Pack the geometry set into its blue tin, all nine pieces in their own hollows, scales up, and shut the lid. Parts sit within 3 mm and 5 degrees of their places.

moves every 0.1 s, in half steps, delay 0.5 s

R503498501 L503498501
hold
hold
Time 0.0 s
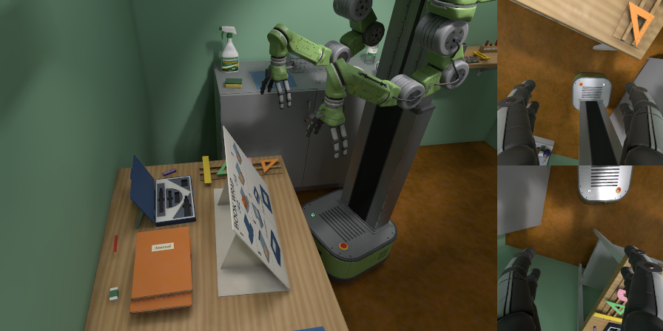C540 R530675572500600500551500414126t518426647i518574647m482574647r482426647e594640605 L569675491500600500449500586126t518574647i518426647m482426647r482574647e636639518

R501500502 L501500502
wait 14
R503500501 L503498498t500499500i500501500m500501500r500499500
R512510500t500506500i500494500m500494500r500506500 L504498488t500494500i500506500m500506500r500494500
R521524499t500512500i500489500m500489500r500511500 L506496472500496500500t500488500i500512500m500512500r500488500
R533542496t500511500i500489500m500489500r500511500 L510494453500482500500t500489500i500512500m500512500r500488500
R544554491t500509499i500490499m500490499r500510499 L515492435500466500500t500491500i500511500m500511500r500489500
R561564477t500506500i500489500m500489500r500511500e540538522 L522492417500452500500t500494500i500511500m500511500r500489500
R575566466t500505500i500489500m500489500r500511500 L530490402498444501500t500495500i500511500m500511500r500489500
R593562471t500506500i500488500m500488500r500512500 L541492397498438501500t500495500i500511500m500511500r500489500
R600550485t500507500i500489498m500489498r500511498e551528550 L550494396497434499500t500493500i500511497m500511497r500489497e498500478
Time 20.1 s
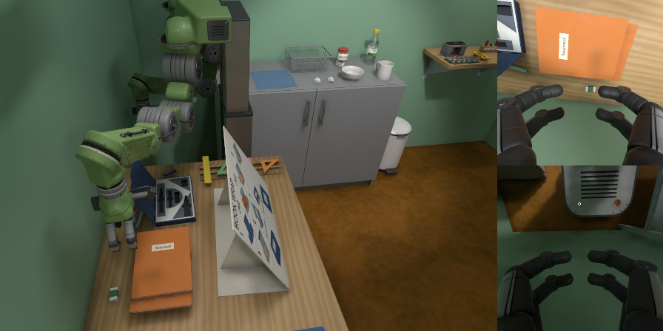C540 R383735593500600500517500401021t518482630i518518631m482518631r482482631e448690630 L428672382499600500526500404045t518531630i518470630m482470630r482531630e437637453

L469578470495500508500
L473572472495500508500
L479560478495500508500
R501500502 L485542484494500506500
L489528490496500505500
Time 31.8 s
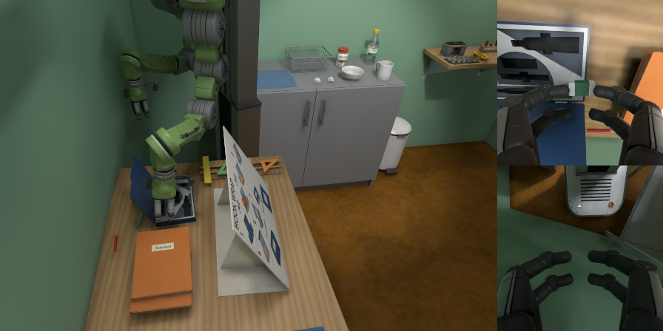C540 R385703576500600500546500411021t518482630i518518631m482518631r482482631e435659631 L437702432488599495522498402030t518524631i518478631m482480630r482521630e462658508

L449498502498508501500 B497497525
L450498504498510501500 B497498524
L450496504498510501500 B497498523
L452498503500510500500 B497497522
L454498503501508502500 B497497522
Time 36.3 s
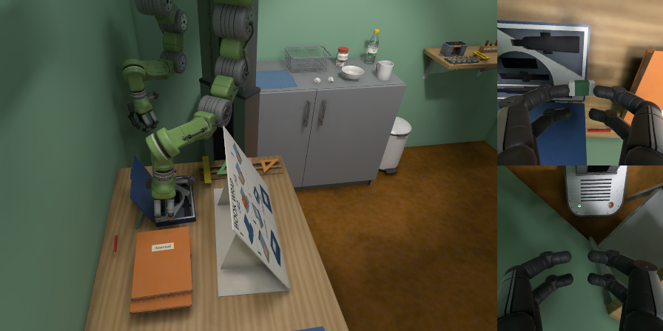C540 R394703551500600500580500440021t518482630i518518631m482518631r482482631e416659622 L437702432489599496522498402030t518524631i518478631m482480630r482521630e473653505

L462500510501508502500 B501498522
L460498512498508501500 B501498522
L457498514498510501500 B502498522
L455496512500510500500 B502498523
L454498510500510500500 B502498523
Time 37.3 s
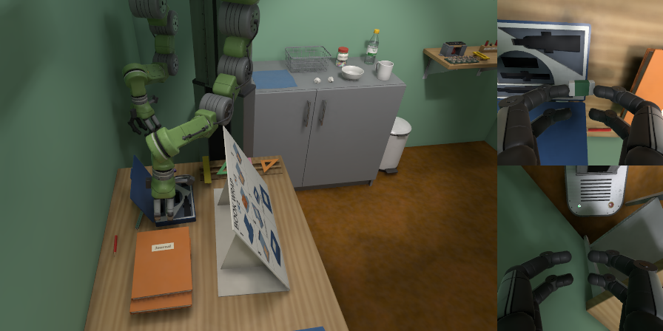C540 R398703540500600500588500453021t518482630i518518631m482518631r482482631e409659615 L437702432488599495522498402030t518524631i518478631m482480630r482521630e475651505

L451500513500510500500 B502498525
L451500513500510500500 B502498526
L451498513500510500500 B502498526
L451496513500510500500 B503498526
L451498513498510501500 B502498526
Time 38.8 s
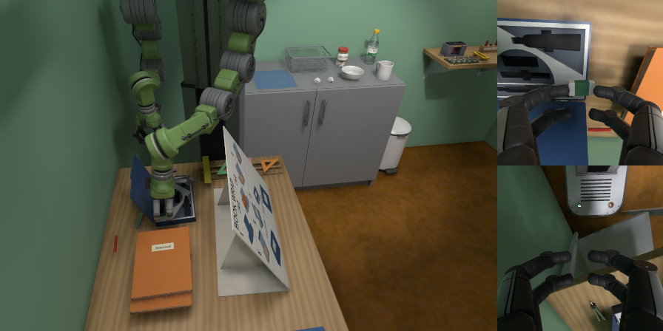C540 R410703523500600500598500480021t518482630i518518631m482518631r482482631e399659598 L436702432488599496521499402030t518524631i518478631m482480630r482521630e476645505

L455498512500510500500 B502498524
L455498512500510500500 B502498523
L458498513500508500500 B502498523
L460498512500508500500 B502498522
L460498512501508502500 B502499522
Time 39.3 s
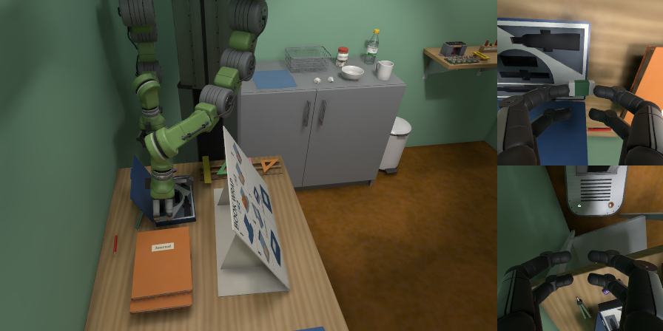C540 R414703518500600500599500489021t518482630i518518631m482518631r482482631e397659591 L436702432488599495521498402030t518524631i518478631m482480630r482521630e476643505

L460498509499508503500 B502499521
L463500509498508501500 B502498520
L463498509500508500500 B502498520
L463496509500508500500 B501499519
L466498510500508500500 B501499518
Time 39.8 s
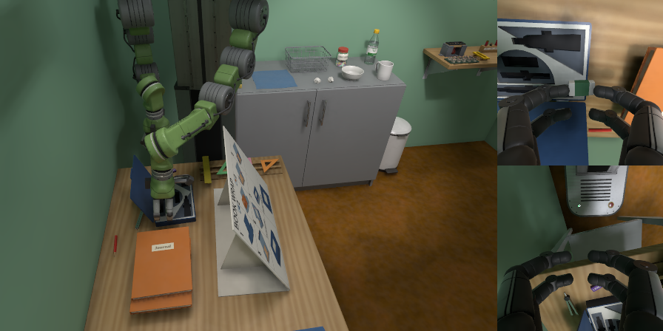C540 R419703514500600500600500497021t518482630i518518631m482518631r482482631e396659586 L436702432489599496522498402030t518524631i518478631m482480630r482521630e475641505

L469498511498508501500 B501498517
R502498503 L469496511498506501500 B502498517
L470498510500506500500 B502499516
L474500507500506500500 B501499515
L475500506500506500500 B501499514
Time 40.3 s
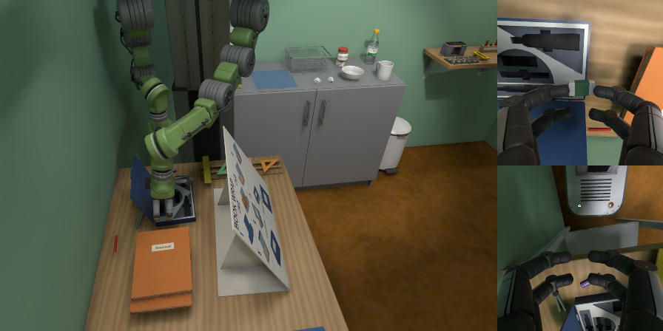C540 R423703511500600500600500504021t518482630i518518631m482518631r482482631e395659581 L436702432489599496521498402030t518524631i518478631m482480630r482521630e475638506

L477498508500504500500 B501499513
L477496508500504500500 B501499512
L478498507500506500500 B501499511
L483498506 B501499511
L484498505498504501500 B501499510
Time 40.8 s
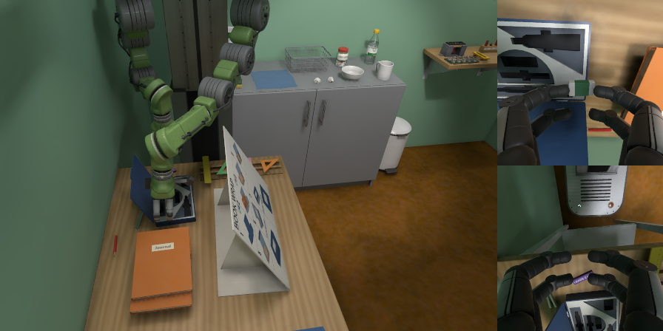C540 R427703509500600500599500510021t518482630i518518631m482518631r482482631e394659577 L436702432488599496521498402030t518524631i518478631m482480630r482521630e475636506

L486498504 B501499509
L487498506500504500500 B501500507
L489498505 B500500506
L492498505 B500500505
L494498506 B500499504
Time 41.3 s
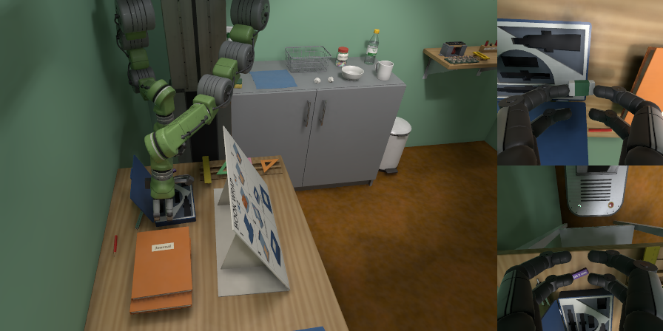C540 R429703508500600500599500514021t518482630i518518631m482518631r482482631e394659574 L436702432489599495522498402030t518524631i518478631m482480630r482521630e475635506

L495496503498502501500 B500499503
L497498502 B500500502
hold
hold
L503498505
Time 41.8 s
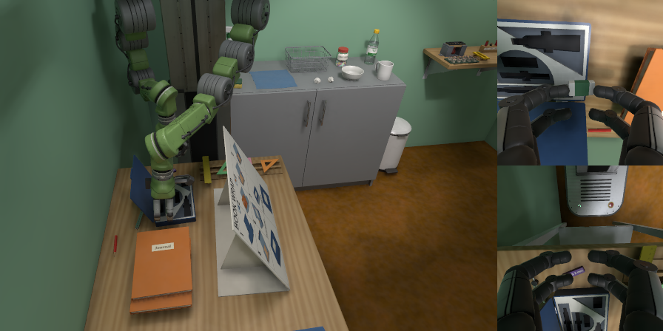C540 R431703507500600500599500516021t518482630i518518631m482518631r482482631e394659572 L436702432489599495522498402030t518524631i518478631m482480630r482521630e474634506

R493498504 L503498512
R484500505 L504498524
R481500507 L504500543
R479500509 L507500559500502500500
R481498507 L510502582
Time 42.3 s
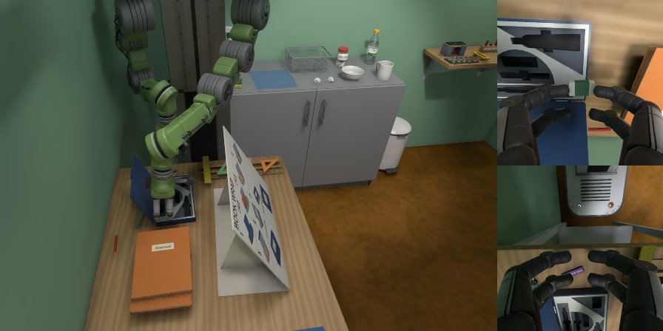C540 R431703507500600500599500517021t518482630i518518631m482518631r482482631e394659572 L436702432488599495521498402030t518524631i518478631m482480630r482521630e475634506

R487498506 L513502598
R493500504 L514504610
L512504611503502501500
L512506599
L511508583
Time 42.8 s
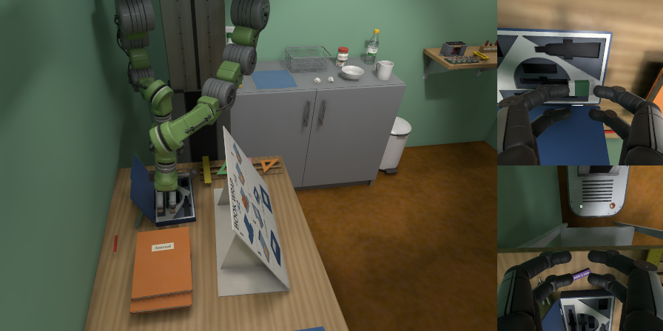C540 R426703508501600500599499517021t518482630i518518631m482518631r482482631e394658576 L438702445488599495521497402030t518524631i518478631m482480630r482521630e478645518

L507512562502502499500
L503514541
L500516522
L500516507
hold
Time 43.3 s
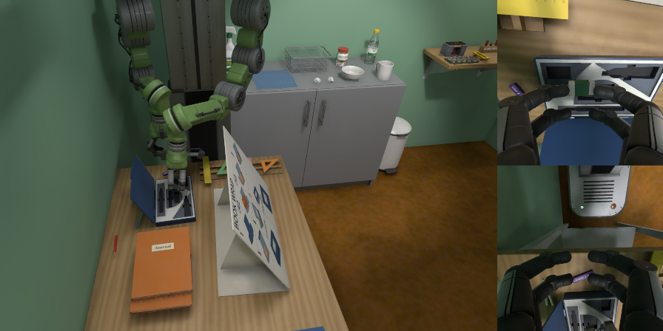C540 R425703508500600500599500517021t518482630i518518631m482518631r482482631e395658577 L441704471488599495520497402030t518524631i518478631m482480630r482521630e486657540

hold
R501498502 L501500502
hold
hold
hold
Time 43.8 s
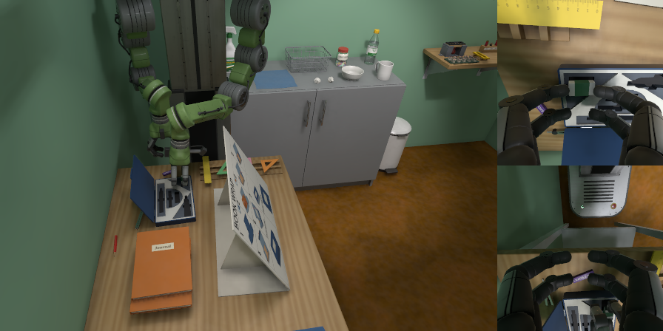C540 R425703508500600500599500517021t518482630i518518631m482518631r482482631e394658577 L441707476488599496519498402030t518524631i518478631m482480630r482521630e487659544

L502498503
R504498502
L502500503
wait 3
L500500500
L497504499
L498508501500498500500
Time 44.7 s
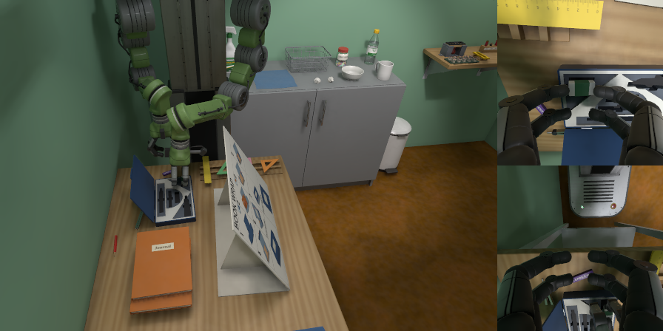C540 R425703508500600500599500517021t518482630i518518631m482518631r482482631e394658577 L441708476488599496519498402030t518524631i518478631m482480630r482521630e487659544

L501508502
L501506502
L501504502
hold
L501500502
hold
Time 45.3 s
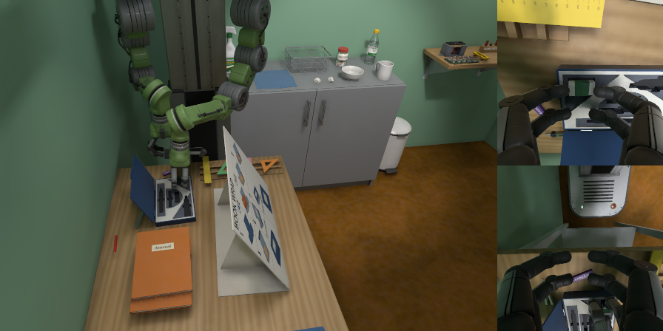C540 R425703508500600500599500517021t518482630i518518631m482518631r482482631e394658577 L441709476488599496520498402030t518524631i518478631m482480630r482521630e487660544

hold
Li500501499
Lt500499500i500501500
Lt500501500i500499500
Lt500502500m500498500r500502500
Lt500503500i500498500m500497500r500503500
Lt500503500i500496500m500494500r500505500
Lt500504500i500494500m500492501r500507501
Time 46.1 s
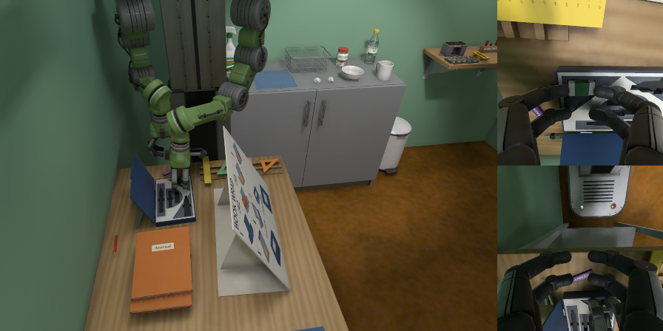C540 R425703508500600500599500517021t518482630i518518631m482518631r482482631e394658577 L441710476488599496520498402031t518524631i518478631m482480630r482521630e487660544

Lt500502500
Lr500504500
hold
hold
hold
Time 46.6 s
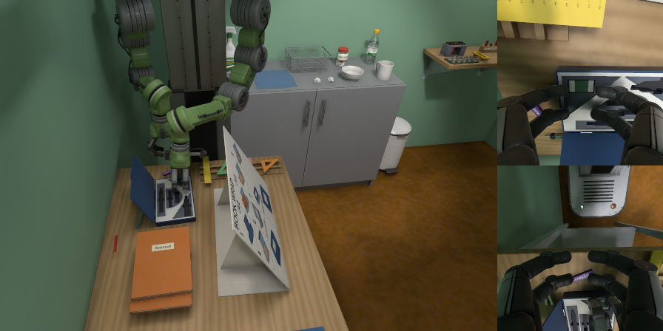C540 R425703508500600500599500517021t518482630i518518631m482518631r482482631e394658577 L441710476488599496520498402038t518528631i518474631m482475630r482525630e487660544

L503488505
L511474510
L527470523
L545474537501500497500
L567480552
L583484558501502497500
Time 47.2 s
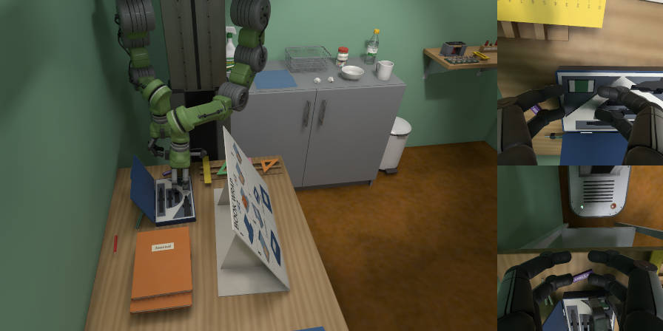C540 R425703508500600500599500517021t518482630i518518631m482518631r482482631e394658577 L441709476488599496520498402042t518529631i518471631m482471631r482529630e487660544

L594488561502502496500
R500500500 L598490556
R502500489 L601494554502500496500
R508500476 L602494551502500496500
R514498460 L604494547502502496500
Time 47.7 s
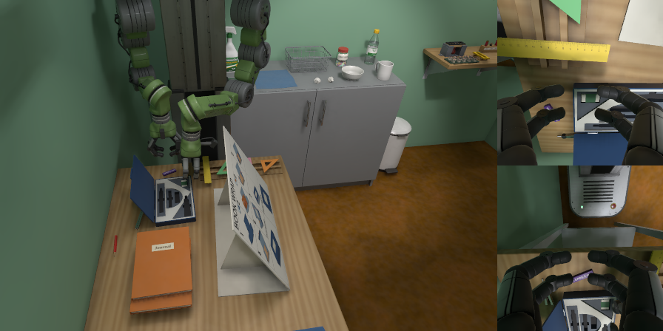C540 R425703508500600500599500517021t518482630i518518631m482518631r482482631e394658577 L455703486489599495519498402042t518529631i518471631m482471631r482529630e495661556

R519498445500498500500 L605494542501502494500
R522500427 L608494531
R526500412 L610494515502500496500
R530498402498498501500 L611492491504500495500
R532498398 L606492469503500493500
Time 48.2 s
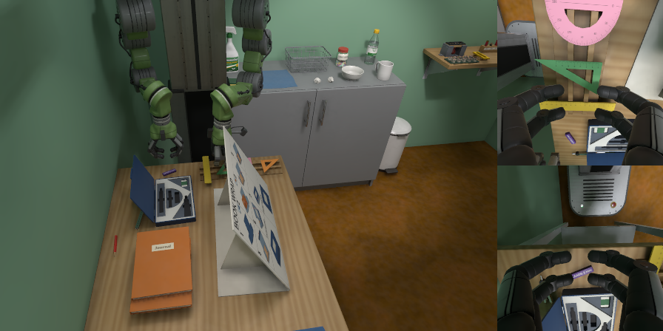C540 R427703504500600500599500517021t518482630i518518631m482518631r482482631e397659572 L481701500491600496519498402042t518529631i518471631m482471631r482529630e503659574

R532500398499498498500 L597490447
R531500404499496498500 L590490433501502494500
R525500417 L588490426
R520502435 L590490433500500496500
R515506453 L598488449498500494500
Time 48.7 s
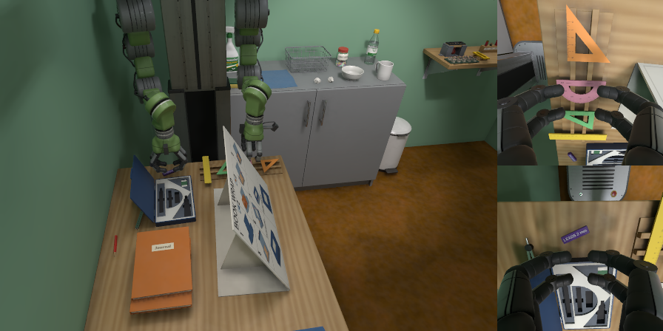C540 R434703480499600500598500518021t518482630i518518631m482518631r482482631e407660549 L509699501494600498518499402042t518529631i518471631m482471631r482529630e501655576

R510508467 L605488468
R505506485 L608490490500502496500
L606490510
L594492520500500496500
L579494523500500496500
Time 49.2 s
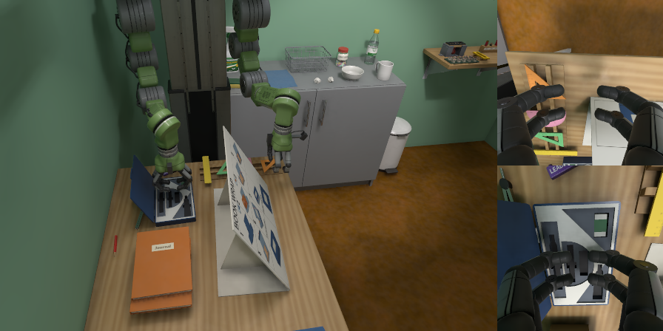C540 R440704460500600501598500520021t518482630i518518631m482518631r482482631e414658530 L534697484496600499517500402042t518529631i518471631m482471631r482529630e508652554

L558498520
L540498514501500497500
L520496506
hold
hold
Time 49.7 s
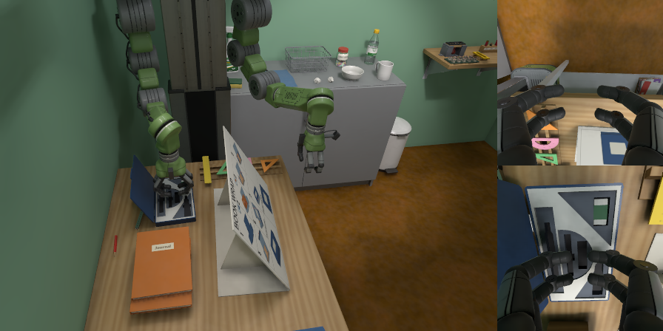C540 R441705458500600500598500520021t518482630i518518631m482518631r482482631e414659528 L559695485498600499517500401042t518529631i518471631m482471631r482529630e518649548

hold
hold
hold
R497498502 L497498502
hold
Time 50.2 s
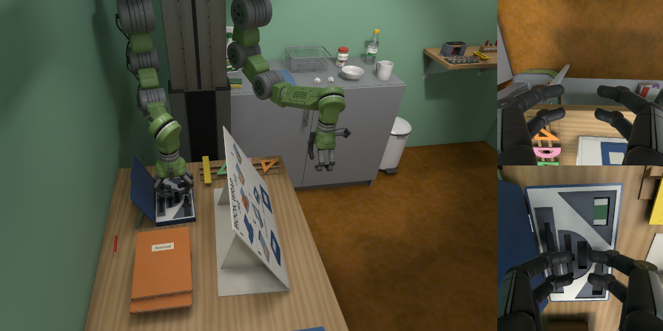C540 R441705457500600500598500520021t518482630i518518631m482518631r482482631e414659528 L565695486499600500517500401042t518529631i518471631m482471631r482529630e520648547

L497498502
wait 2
R496508500500498500500
R492518498
R492526498
R493526500
R496522500
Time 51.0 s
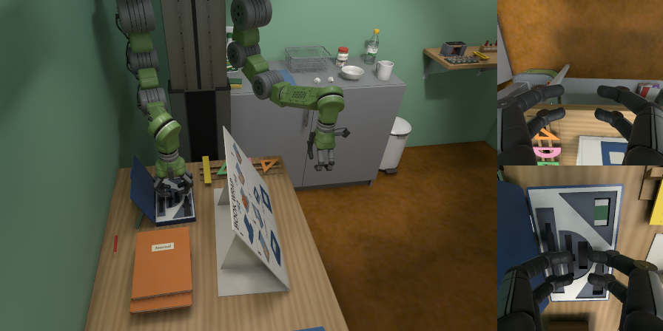C540 R441705458500600500598500520021t518482630i518518631m482518631r482482631e414659528 L565695487500600500517500401042t518529631i518471631m482471631r482529630e520648547

R497514499
R499506498500498500500
R501502494500496500500
R501502487500494500500
R501502480500492500500
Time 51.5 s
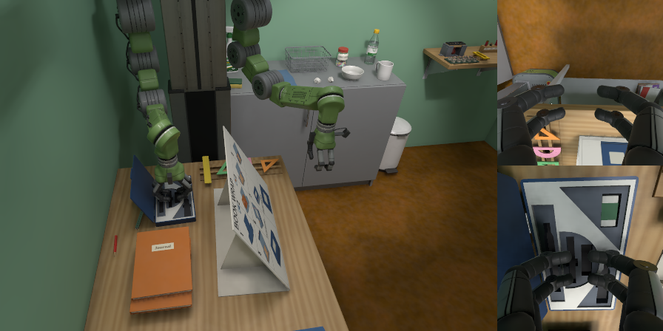C540 R440711457500600500598500521021t518482630i518518631m482518631r482482631e414661529 L565695486500600500517500401042t518529631i518471631m482471631r482529630e520648547

R504502473500488500500
R505500468497486499500
R507500470499488498500t500499501m500503502
R504500473500490500500
R501502480500492500500t500498502m500504502
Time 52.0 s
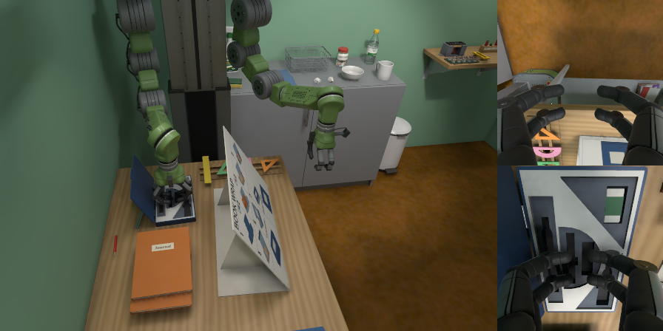C540 R440712455500600500597500525020t518482630i518518631m482516629r482482630e415660526 L565694487500600499517500401042t518529631i518471631m482471631r482529630e520648547

R500502486500494500500
R500502493t500497503m500504502
Rt500500502i500497500m500501501r500502500
R500500500t500501500i500495498m500496499r500505498
R500498500t500505498i500490495m500491496r500510495
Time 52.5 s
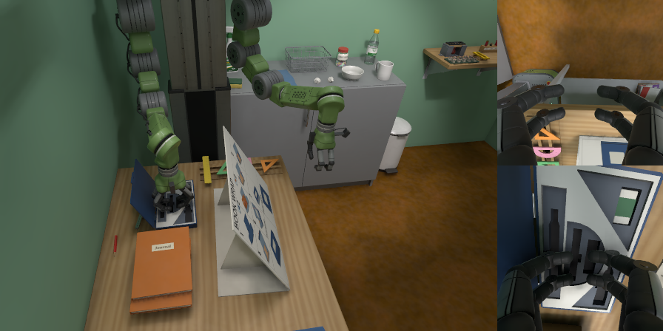C540 R442712447500600500594500534018t518484629i518518631m482516630r482482630e417658520 L565695487499600500517500401042t518529631i518471631m482471631r482529630e520648547

R498490501t500507497i500488494m500487494r500512494
R498482501t500498502i500502502m500503502r500498502
R498474504m500507504
R498470504
R499478503
